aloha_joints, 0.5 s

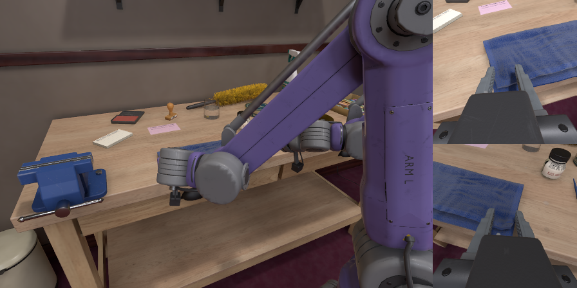R joints -41 4 139 -57 43 64, 414 53 927, 86 5 -50, 6 -100 0, 35. L joints 35 9 136 63 57 -78, 458 319 928, 81 -31 -50, -36 -93 0, 35. Torso joints 271. Camera -99 538 1307, 74 -48 -47, -54 -84 1
[0.608, 0.164, 2.367, 1.106, 0.998, -1.364, 0.43, -0.711, 0.078, 2.425, -0.996, 0.745, 1.117, 0.44, 0.271]

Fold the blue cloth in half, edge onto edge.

[0.450, 0.064, 1.950, 0.524, 1.033, -0.862, 0.47, -0.721, -0.065, 2.018, -0.712, 0.967, 1.013, 0.44, 0.271]
